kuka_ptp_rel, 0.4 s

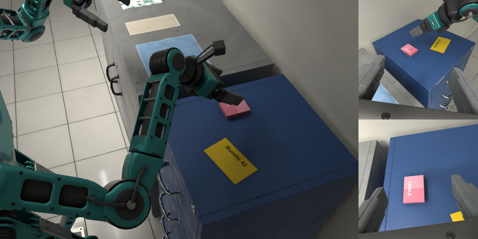R joints 61 18 -52 92 -157 79 47, 634 -65 146, 77 10 -63, 11 -99 -3, 94. L joints 27 46 4 140 -106 76 -5, 413 168 266, 66 -65 -37, -74 -64 -21, 94. Torso joints 181. Camera 309 -620 727, 22 63 -75, 94 -33 0

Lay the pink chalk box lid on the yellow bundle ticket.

R: PTP_REL {A1 10.25, A2 -8.17, A3 -16.98, A4 -22.59, A5 5.01, A6 -9.69, A7 9.56}
L: PTP_REL {A1 -0.14, A2 -0.01, A3 0.04, A4 0.05, A5 -0.05, A6 -0.05, A7 -0.04}
